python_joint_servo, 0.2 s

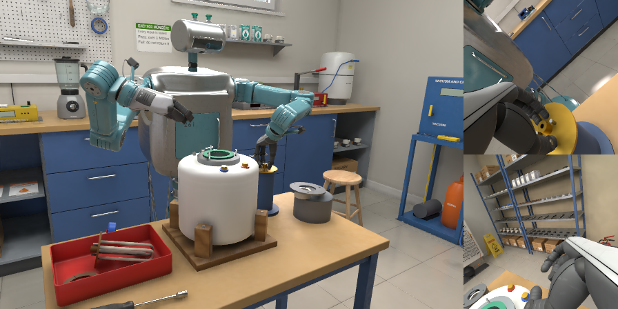R joints 69 30 0 74 81 -97 23, 593 -249 1109, -21 79 -57, 96 26 1, 16, tips 17 25 106, 17 69 108, 6 44 74. L joints 94 30 -92 90 117 -102 -116, 415 155 890, 0 1 -100, 100 3 0, 28, tips 15 -25 124, 24 -68 126, 6 -68 125. Torso joints 246. Base. Camera 1374 -579 1243, -83 50 -26, 51 86 3
right.servo_j([1.208, 0.518, -0.007, 1.295, 1.411, -1.700, 0.404])
right.gripper.move(0.016)
right.move_thumb(0.017, 0.025, 0.106)
right.move_index(0.017, 0.069, 0.108)
right.move_middle(0.006, 0.044, 0.074)
left.servo_j([1.641, 0.531, -1.603, 1.577, 2.045, -1.788, -2.021])
left.gripper.move(0.028)
left.move_thumb(0.015, -0.025, 0.124)
left.move_index(0.024, -0.068, 0.126)
left.move_middle(0.006, -0.068, 0.125)
torso.move(0.246)
base.move(0.000, 0.000, 0.000)

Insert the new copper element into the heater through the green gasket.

right.move_thumb(0.017, 0.025, 0.107)
left.gripper.move(0.020)
left.move_thumb(0.015, -0.028, 0.124)
left.move_index(0.024, -0.063, 0.126)
left.move_middle(0.006, -0.064, 0.125)
